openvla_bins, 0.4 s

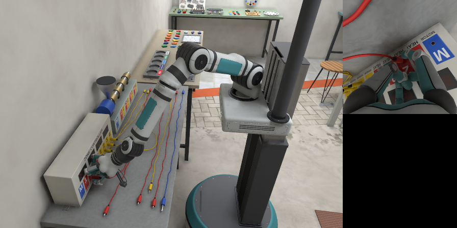R -326 267 1077, -70 56 44, -71 -61 -35, 38, tips 0 28 100, 19 -8 147, 16 22 108, -17 20 107, -24 -8 142. Base. Camera 872, 0 -83 -56

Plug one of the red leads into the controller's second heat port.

143 131 126 128 135 138 62 128 128 128 129 129 127 128 128 128 128 128 128 131 129 131 128 128 128
